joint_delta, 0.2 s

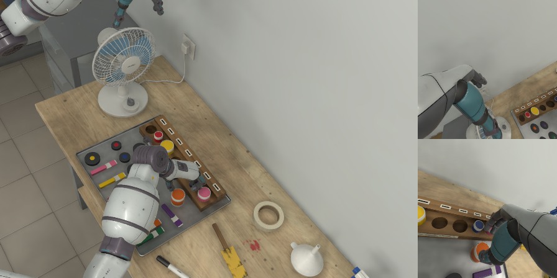R joints 53 34 -45 92 20 -85 61, 786 -241 95, 0 0 -100, 90 -43 1, 55, tips 21 20 153, 33 95 154, 9 96 154. L joints 91 15 -35 79 37 -110 32, 816 92 580, -1 0 -100, -100 0 1, 119, tips 21 14 152, 30 -130 154, 6 -130 154. Torso joints 561. Base. Camera 283 -814 1371, 44 43 -79, 79 -60 12

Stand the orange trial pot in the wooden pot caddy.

R487500505519486466536501t500500500i500500500m500501500 B500500500
